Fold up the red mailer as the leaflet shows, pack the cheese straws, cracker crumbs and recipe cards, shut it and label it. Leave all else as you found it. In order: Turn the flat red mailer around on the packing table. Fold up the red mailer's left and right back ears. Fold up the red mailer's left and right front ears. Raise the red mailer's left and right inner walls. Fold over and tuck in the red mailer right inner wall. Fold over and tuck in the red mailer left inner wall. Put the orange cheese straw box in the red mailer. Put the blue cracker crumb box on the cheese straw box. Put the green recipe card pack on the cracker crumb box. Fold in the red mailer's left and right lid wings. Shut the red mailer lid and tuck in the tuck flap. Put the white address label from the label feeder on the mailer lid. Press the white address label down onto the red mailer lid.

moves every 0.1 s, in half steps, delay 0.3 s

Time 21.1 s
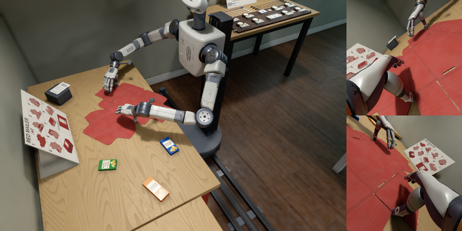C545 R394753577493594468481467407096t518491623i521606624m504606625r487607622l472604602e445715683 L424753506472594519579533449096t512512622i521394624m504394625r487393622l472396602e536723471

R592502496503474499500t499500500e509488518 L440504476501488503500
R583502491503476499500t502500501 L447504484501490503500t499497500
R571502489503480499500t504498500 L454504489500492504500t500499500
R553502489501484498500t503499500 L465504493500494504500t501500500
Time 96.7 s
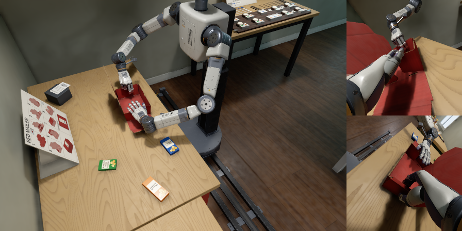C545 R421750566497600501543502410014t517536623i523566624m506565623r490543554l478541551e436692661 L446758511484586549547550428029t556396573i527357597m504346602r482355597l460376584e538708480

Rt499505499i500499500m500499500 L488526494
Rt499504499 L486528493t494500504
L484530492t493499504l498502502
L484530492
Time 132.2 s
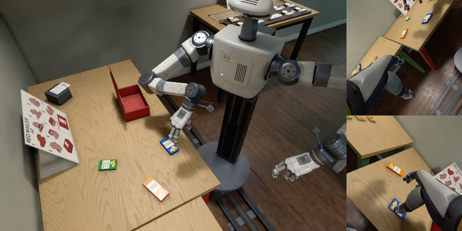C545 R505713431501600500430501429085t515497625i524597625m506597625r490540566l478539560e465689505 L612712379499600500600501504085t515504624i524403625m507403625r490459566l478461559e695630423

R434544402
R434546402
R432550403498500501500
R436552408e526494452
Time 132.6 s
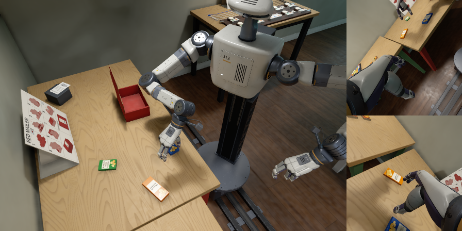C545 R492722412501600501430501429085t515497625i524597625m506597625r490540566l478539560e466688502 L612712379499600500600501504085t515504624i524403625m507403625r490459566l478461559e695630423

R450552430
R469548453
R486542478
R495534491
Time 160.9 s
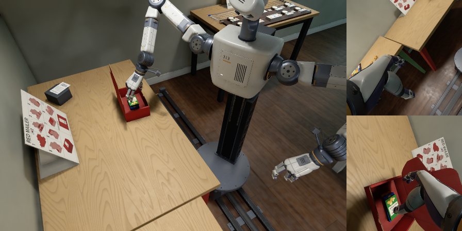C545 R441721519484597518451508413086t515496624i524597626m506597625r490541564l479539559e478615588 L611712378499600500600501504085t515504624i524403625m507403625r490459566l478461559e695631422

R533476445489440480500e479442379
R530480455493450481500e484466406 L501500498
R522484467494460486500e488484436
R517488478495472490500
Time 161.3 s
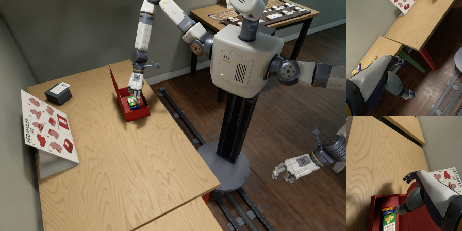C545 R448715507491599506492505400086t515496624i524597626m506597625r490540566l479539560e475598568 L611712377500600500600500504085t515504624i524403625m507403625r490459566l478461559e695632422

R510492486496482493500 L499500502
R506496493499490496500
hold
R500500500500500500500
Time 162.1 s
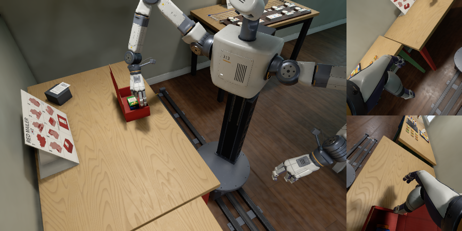C545 R453711500500600500521500402086t515496624i524597626m506597625r490540566l479539560e472593551 L611712377500600500600500504085t515504624i524403625m507403625r490459566l478461559e695632422

L501500498 B498494495
B493486487
R497502503 B489477477
B486467468
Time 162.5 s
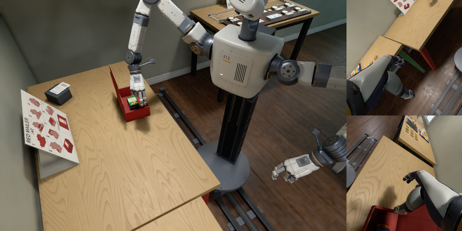C545 R453711501500600500521500402086t515496624i524597626m506597625r490540566l479539560e472593552 L611712377500600500600500504085t515504624i524403625m507403625r490459566l478461559e694632421

B483458460
B481451453
B480444448
B481439444
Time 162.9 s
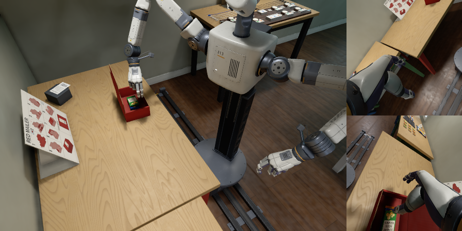C545 R447711522500600501513501401086t515496624i524597626m506597625r490540566l479539560e470593568 L595712387500600501600500496085t515504624i524403625m507403625r490459566l478461559e683632424

B484437443
B486436442
B489437444
B493440447
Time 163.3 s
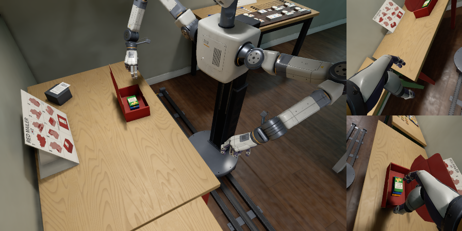C545 R436712568500600500497500400086t515496624i524597626m506597625r490540566l479539560e467593608 L560712411500600500598500480085t515504624i524403625m507403625r490459566l478461559e656632432

B495445451
B498452456
B500460464
B501470473
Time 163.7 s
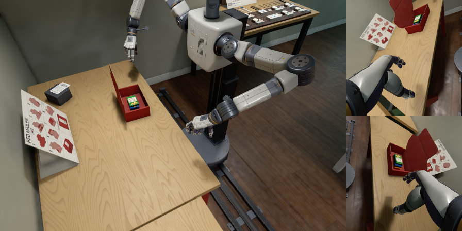C545 R428712615500600500480500402086t515496624i524597626m506597625r490540566l479539560e467593650 L524712439500600500593500464085t515504624i524403625m507403625r490459566l478461559e622632445

B501480482
B500491491
hold
hold
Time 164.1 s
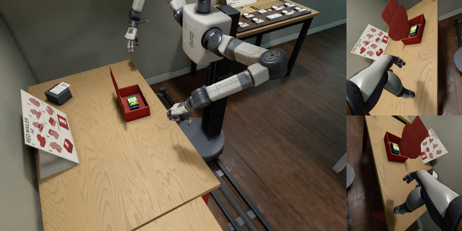C545 R426712643500600500470500404086t515496624i524597626m506597625r490540566l479539560e468593677 L503712458500600500589500455085t515504624i524403625m507403625r490459566l478461559e599632455

hold
hold
hold
hold
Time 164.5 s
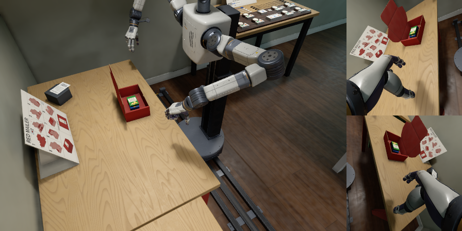C545 R427711644500600500470500405086t515496624i524597626m506597625r490540566l479539560e468593680 L502712459500600500589500454085t515504624i524403625m507403625r490459566l478461559e596632456

hold
hold
E504500
E523500
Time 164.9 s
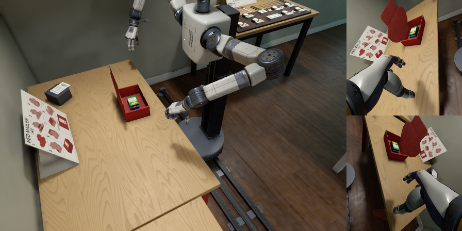C545 R426712645500600500470500405086t515496624i524597626m506597625r490540566l479539560e468593680 L502712459500600500589500454085t515504624i524403625m507403625r490459566l478461559e596632456

E554500
E586500
E606500
E607500
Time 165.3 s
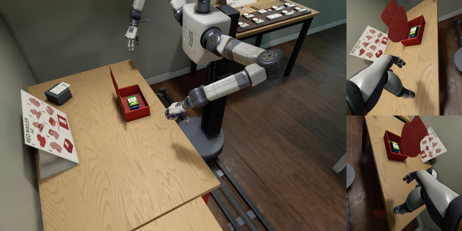C545 R426712645500600500470500405086t515496624i524597626m506597625r490540566l479539560e468593680 L502712459500600500589500454085t515504624i524403625m507403625r490459566l478461559e596632456

E589500
E556500
hold
hold
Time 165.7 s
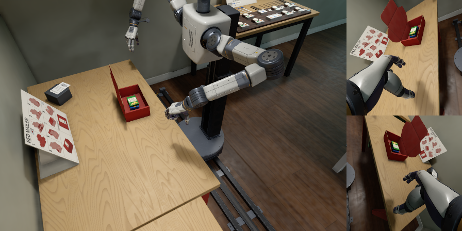C545 R426712644500600500470500405086t515496624i524597626m506597625r490540566l479539560e468593680 L502712459500600500589500454085t515504624i524403625m507403625r490459566l478461559e596632456

hold
hold
hold
hold
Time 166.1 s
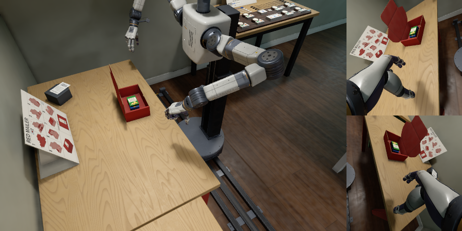C545 R426712645500600500470500405086t515496624i524597626m506597625r490540566l479539560e468593680 L502712459500600500589500454085t515504624i524403625m507403625r490459566l478461559e596632456

hold
R497502497499500502500
R492504493498500504500
R482508486499502508500
R472512478498502514500e495526524
R463514470497504518500e495536533
R456516465498504521500e496548542
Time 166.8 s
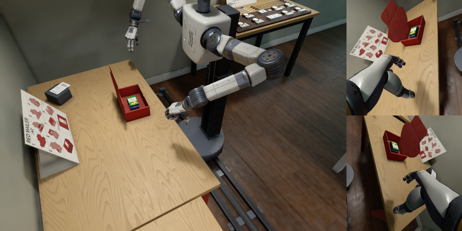C545 R425712644498600500470499405086t515496624i524597626m506597625r490540566l479539560e468594681 L502712459500600500589500454085t515504624i524403625m507403625r490459566l478461559e596632456

R450514464497508523500e499558549
R448510464499510523500e502568553
R449508466499512523500e505578556
R452504470502514520500
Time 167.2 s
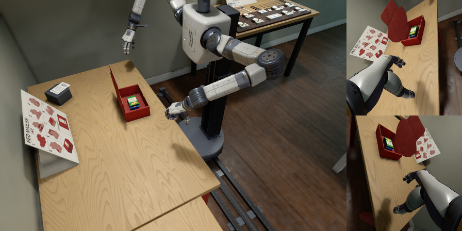C545 R417715637486599499467494406086t515496624i524597626m506597625r490540566l479539560e467600687 L502712459500600500589500454085t515504624i524403625m507403625r490459566l478461559e596632456

R455500477505516515500e514600560
R463498485506518511500e519604555
R474496496507516505500e526612552
R485494505507514499500e531614545
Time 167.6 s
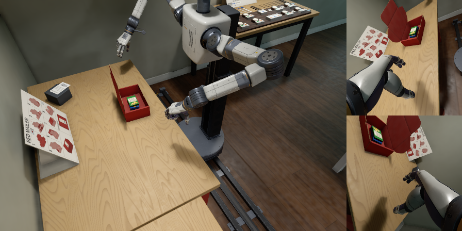C545 R406716631472596501460490409086t515496624i524597626m506597625r490540566l479539560e467615697 L502712459500600500589500454085t515504624i524403625m507403625r490459566l478461559e596632456

R499492513506510491500e537618537
R512494518505506487500e541616527
R525494523503502482500e546616521
R534492527502496479500e547608513
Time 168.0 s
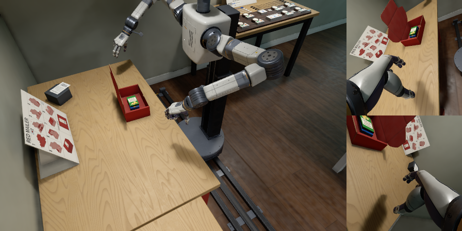C545 R401715631471595509451493413086t515496624i524597626m506597625r490540566l479539560e472636707 L502712459500600500589500454085t515504624i524403625m507403625r490459566l478461559e596632456

R543494533500492478500e548600504
R548492530498488480500e546592497
R551492529495486481500e545578495
R551494527494484483500e542570491
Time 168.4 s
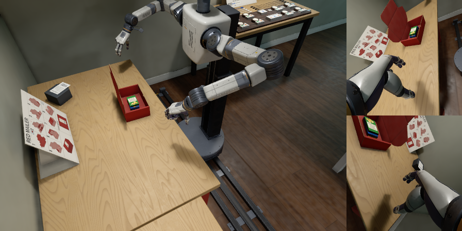C545 R407714635483598510451501413086t515496624i524597626m506597625r490540566l479539560e481659711 L502712459500600500589500454085t515504624i524403625m507403625r490459566l478461559e596632456

R550494527493484486500e539562488
R545496523494484489500e533550488
R537496520493486491500e527542487
R528496516494488493500e519530490
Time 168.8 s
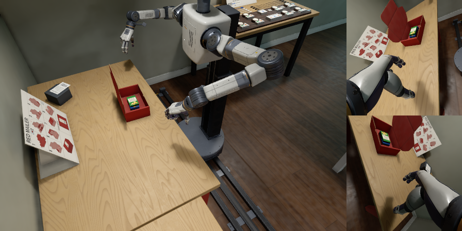C545 R418713641494600505460502408086t515496624i524597626m506597625r490540566l479539560e490677710 L502712459500600500589500454085t515504624i524403625m507403625r490459566l478461559e596632456

R519498512496492494500e513518495
R510500506
hold
hold
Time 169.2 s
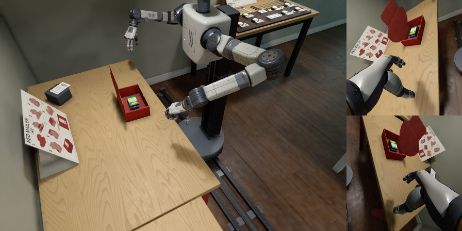C545 R425712645499600500469500405086t515496624i524597626m506597625r490540566l479539560e497686708 L502712459500600500589500454085t515504624i524403625m507403625r490459566l478461559e596632456

R501500498
hold
hold
hold
hold
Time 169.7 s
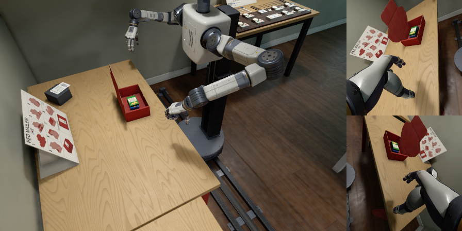C545 R426712645500600500469500405086t515496624i524597626m506597625r490540566l479539560e498687708 L502712459500600500589500454085t515504624i524403625m507403625r490459566l478461559e596632456

R501500498
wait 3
R495496474502488505500t500510500i500491500m500490500 L479496515497512503500t500490500i500510500m500509500
R490490446503476510500t500512500i500489500m500488500 L455490531491524505500t500488500i500512500m500512500
R484486422504468512500t500512500i500490500m500488500 L437486543489532506500t500488500i500512500m500512500
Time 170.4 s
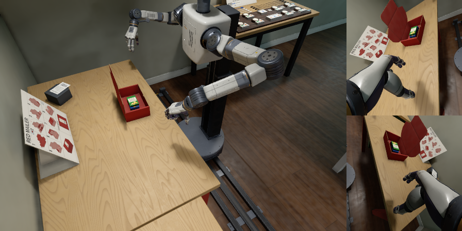C545 R426712645500600500469500405086t515496624i524597626m506597625r490540566l479539560e498687708 L502712459500600500589500454085t515504624i524403625m507403625r490459566l478461559e596632456

R482486411503464514500t500511500i500490500m500489500 L428486549487536505500t500489500i500511500m500512500
R484484412503462514500t500504500i500491500m500495500 L428484550486538507500t500496500i500505500m500505500
R488486424503466514500t500503500i500496500m500495500e427476477 L434484545488536508500t500497500i500505500m500505500
R489486433501470513500t500503500i500497500e440526461 L443486539489532506500t500497500
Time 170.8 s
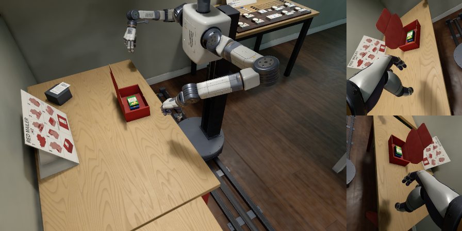C545 R424710634494600502486501401062t515508624i524586626m506585625r490540566l479539560e490681708 L493710465496600495580500440061t515492624i524416625m507416625r490459566l478461559e592638453

R489488431502470512500 L445488540489530506500
R485486416503462514500t500502500i500498500 L433486548488536508500t501496500i500503500m500503500r500500499
R481482397504454517500 L416482559485544509500t500499500i499500500m499500500r500501500
R477480382505448519500t500501500 L403480562483552510500t500499500i500499500
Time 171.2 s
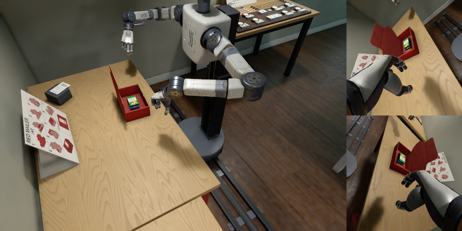C545 R421707618484599501509503400050t515513624i524579626m506578625r490540566l479539560e475676704 L480707474490599488563497422049t515486624i524422625m507422625r490459566l478461559e580653448

R472478383504444521500 L401482557482556512500i500499500m500499500
R465480400498442521500 L409484543486558514500e379532516
R462482418494440519500 L420484528491560516500e397518519
R457486437491440516500 L426486511495560517500
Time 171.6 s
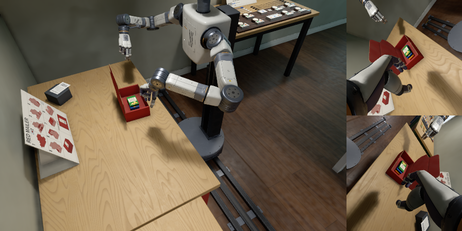C545 R417704598473596498539509408048t515515624i524578626m506578625r490540566l479539560e458687686 L463703485478596482536491407047t515484624i524422625m506422626r490460566l479461559e559669447

R449490449490438515500 L431490500498560516500
R444492458488438513500 L433494490498560516500
R444494462488440513500 L436494487500560517500
R452492470489448511500 L444494488500552515500
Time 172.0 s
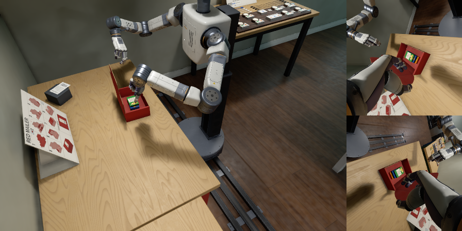C545 R408700581465592481572513432048t515515624i524578626m506578625r490540566l479539560e445688666 L446700490462592489497487401047t515484624i524422625m506422625r490460566l479461559e537674450

R462494476490458509500 L456494491499542513500
R473496482493470508500 L468496493498530510500
R482498486496478505500 L478496495500520506500
R489498491498488504500 L486498497498512504500
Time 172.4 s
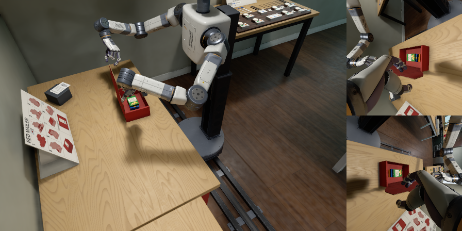C545 R398699573470587461592515463048t515515624i524578626m506578625r490540566l479539560e438684653 L433699488452587506461485409047t515484624i524422625m506422625r490460566l479461559e522675456

L494500498499504502500
hold
hold
R499498502500500500500 L502498501500500500500
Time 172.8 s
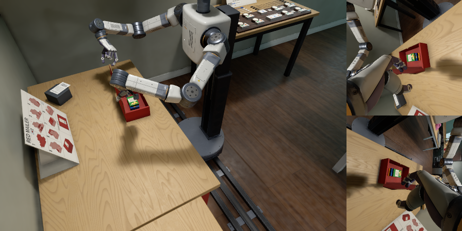C545 R395698571473585455595517475048t515515624i524578626m506578625r490540566l479539560e436682646 L429698488449585513450483415047t515484624i524422625m506422625r490460566l479461559e515673459

R499500502 L500500500
R501502498 L499504502
R503512493500498500500 L497512507500502500500
R505522489500496500500 L495522513500504500500
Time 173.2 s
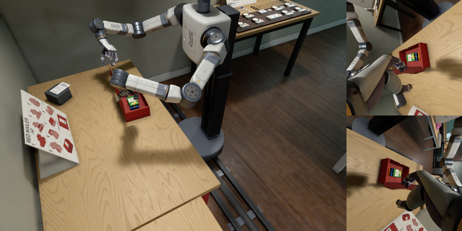C545 R395698571473585455595517475048t515515624i524578626m506578625r490540566l479539560e436682646 L429698488449585512450483415047t515484624i524422625m506422625r490460566l479461559e515673459

R507534483500494500500 L493532517500504500500
R508540481 L492540520500504500500
R508542480 L492542520
R507540483500498500500 L492540519500502500500
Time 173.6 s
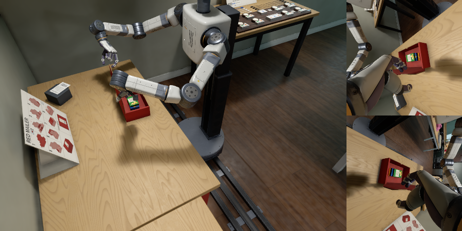C545 R395701569474585455596517477048t515515624i524578626m506578625r490540566l479539560e436682646 L428701489449585513449483416047t515484624i524422625m506422625r490460566l479461559e515674459

R506534485 L494534515
R505526489 L495526511
R503518493 L497518507
R502512494 L498512504
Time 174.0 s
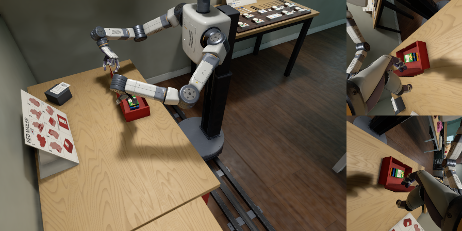C545 R397709565475585454596517479048t515515624i524578626m506578625r490540566l479539560e437686644 L427709493450585514447483417047t515484624i524422625m506422625r490460566l479461559e514678461

L499506502
hold
hold
hold
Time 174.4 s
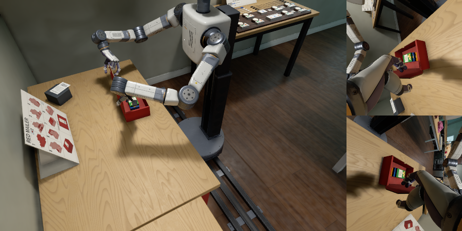C545 R397712564475585454596517479048t515515624i524578626m506578625r490540566l479539560e438688643 L426712495450585514447483417047t515484624i524422625m506422625r490460566l479461559e513680463

R503500499500516500500t500505500i500494500m500495500 L499500502500484500500t500495500i500505500m500505500e512498492
R503500497500532500500 L498500504500470500500
R506500496500540500500t500505500i500494500m500495500 L500500506500460500500t500495500i500505500m500505500
R506498496500540500500t500504500i500493500m500495500 L501498507500460500500t500496500i500505500m500505500
R505500498500540500500t500504500i500494500m500495500 L502498505500460500500t500496500i500505500m500505500
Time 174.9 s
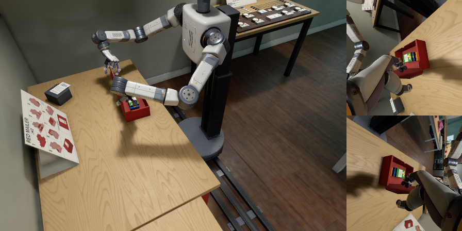C545 R397712564473585455596517476046t515516624i524577626m506577625r490540566l479539560e439688643 L426713495449585513450483415045t515483624i524423625m506423625r490460566l479461559e514680462

R505500498500540500500t500504500i500493500m500495500 L504500506500460500500t500496500i500505500m500505500
R511500500499540502500t500505500i500493500m500495500 L508500507500460500500t500495500i500505500m500506500
R516500502499540502500t499500500i500493500m501500500 L511500509500462500500t500501500i500505500m500501500
R520500504500538500500i500493500 L515500510501462503500t501501500i500505500m500500499
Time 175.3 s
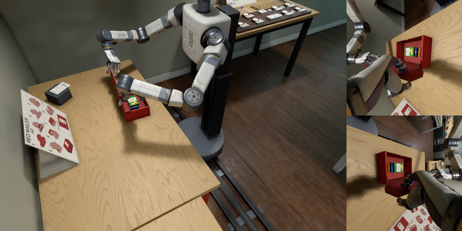C545 R398712563462585464585517451032t515522625i524568626m506570625r490540566l479539560e442692648 L426713495448586498475483405032t515477625i524430625m506430626r490460566l479461559e519681460

R521500502498536499500t501499500i500493500m500501500 L518500514501464503500i500505500
R524500499500534500500i500493500 L518500518500466500500i500505500
R528500496500532500500i500493499m499500500 L517500522500470500500i500506500
R530500491500528500500t503518496i498493496m499493497r500501499l500500499 L515500528500472500500i500506500
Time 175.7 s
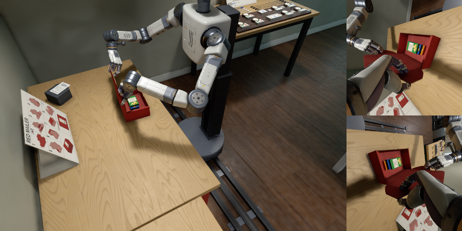C545 R400712564453585476569518429027t514522625i524559626m507569626r490540566l479539560e445695653 L428713497451585484501482402029t513478625i524437625m507431626r490460566l479461559e525683458

R529500486500524500500t504533490i497489494m499486495r500500497l500500498 L511498532500474500500i500506500
R531500478500520500500t506542483i496486492m499481492l501500497 L506498537500480500500i500506500e490502504
R528502475500518500500t505531486m499487495r500500497l501501497 L501500539500484500500t502488498i499503498m499503499e484502508
R520502472500514500500t504528487i496486494m500492497r500500497 L495500535500486500500t503473493i497509495m499510496r500499498l500499499
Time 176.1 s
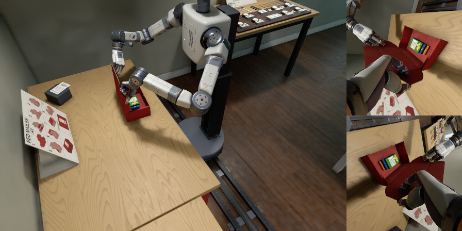C545 R405712564449585487551517416023t514522625i524550625m506569625r490540566l479539559e448698656 L432713499455585474523483404027t514480625i524443626m507431625r490460566l479461558e529684457

R515502474500514500500t504528487i496484493m500496500r500500497l501501498 L491500533499484497500t505460486i496513492m499516494r500500497l501499498
R511502474500520500500t503529487i495482492m500496500r500500497l500500498 L489502528499480497500t505464484i497513493m500515494r500500497
R509504473503526499500t503531485i494482491l500500498 L488502525500474500500t504471487i498513494m500510496r500500497l501500498
R509504473503530499500r500501497l500500498 L486502523500470500500i498516493m500506498r500500497l500500498
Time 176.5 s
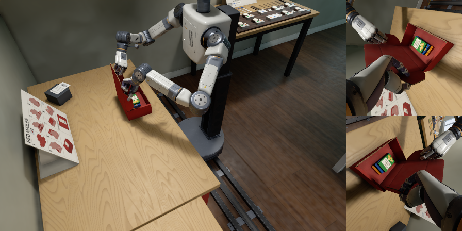C545 R410712561448585493539517410000t516536622i523548623m505551618r490540562l479540555e449700653 L433712506458585468536483408015t514473624i522450624m506434624r490460566l479461558e527685458

R509506473500530500500 L487504521500468500500t503472487i496519492m500504500r500500497l500500498
R519512486497520507500 L501510520497478507500t503470485i495520491r500500497l500500498
R532520500493506517500t501533484r500501498l500501499 L521518517491492516500t503467484i495521490m500503500r500500497l500499498
R544528509492498525500 L536528517488500523500t503467484i494519490m499504498l500499498
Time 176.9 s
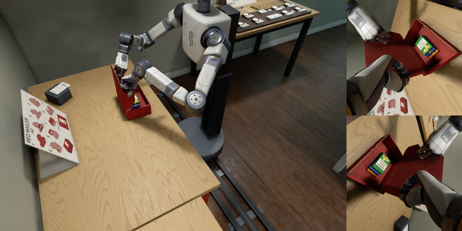C545 R411712557447585503523517404000t517534623i523547624m505547618r490540559l479540553e448701647 L431712510465585462551483416000t516463622i522451623m506449619r490460562l479460556e522687461

R547536513490498530500 L540536518486502529500r500499498
R546542510488498530500r499502499l500501499 L541542517486502529500
R544548509488498530500 L539548516486500529500t503465483m500502500r499499499l500499499
R539554510489498532500 L535554514486500529500
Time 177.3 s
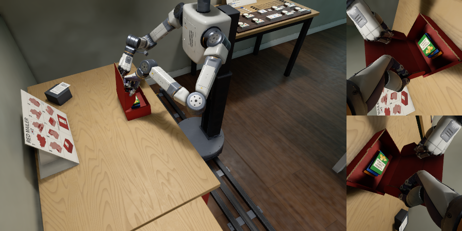C545 R416713557439579504512514402000t517534623i523547624m505547618r490541557l479541551e453706650 L434713513459579454561486422000t516465623i523454624m506452619r491460559l479460553e526691462

R537560509488498534500 L533560514485500531500
R534564507488498534500 L528564511485500533500m500501499r500499499l499499500
R529566503488498534500 L524566510485500533500
R523564501489498532500 L519564508486500529500
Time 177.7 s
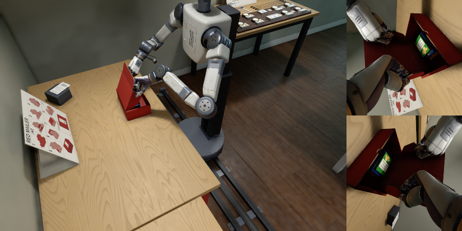C545 R424719560422563497509507401000t517534623i523547624m505547618r490543556l478541550e465713661 L442719517442563447563493423000t515466623i523454624m505453619r490459557l479459551e539699463

R520558499491498529500 L516560509488500525500r500498499
R512542496496498516500 L509542506492500514500
R505526493 L501526503
L496516500502500496500
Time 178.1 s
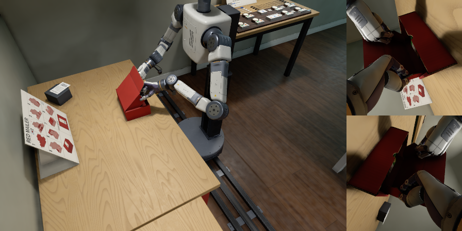C545 R429728563409540492508499400000t516533623i523547624m505547618r490543556l478541550e484719670 L447728518429540442564501423000t513466623i523454624m505452619r490459556l478458550e554708469

R499514491502500494500 Lt508465482i493519489m500501500
hold
hold
R500510494t500518494i497491496 L496510498t504481493i497510495m500501500e487498495
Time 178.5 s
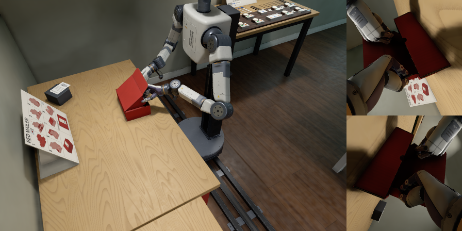C545 R430731563405531490510496401000t516533623i523547624m505547618r490543556l478541550e492721671 L449732519426531441563504423000t512466623i523454624m505452619r490457556l478458550e559711472

R498508495t501500500i500500501l500500501 L497508497t499500500i501500500m500500499l500500501
R497506497t500498500i500502500m500502500l500500499 L498506495t500502500i500498500m500498500l500500501
R496502500t502497499i501505500m500505500l500500499 L500504496t501503500i499494501m500495501l500500499
R499500508t501493499i501516500m500513503r500499502l500499502 L506500496t503508500i500485501m500487503r500501502l500501502
